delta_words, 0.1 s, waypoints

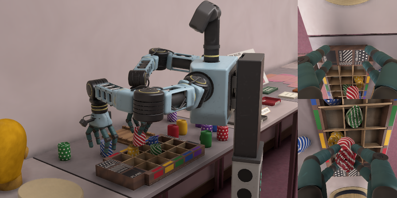R -48 554 1599, 1 100 1, 74 0 -67, 19, tips 19 -20 131, 19 15 132, -19 16 131, -19 -20 131. L -183 548 1411, 2 100 3, -74 -1 67, 66, tips 19 41 131, 19 -41 131, -19 -41 131, -19 41 131. Base. Camera 1536, 0 25 97, 100 2 0

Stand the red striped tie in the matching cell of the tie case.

R left 21 down 30 near 67 tipnear 1 ccw 2 tipleft 1 close 15t500505499i500492497m500493498r500506498 L left 14 up 2 near 17 tipnear 1 tipleft 1 open 1t500500500i500500500m500500499r500500500 B500500500
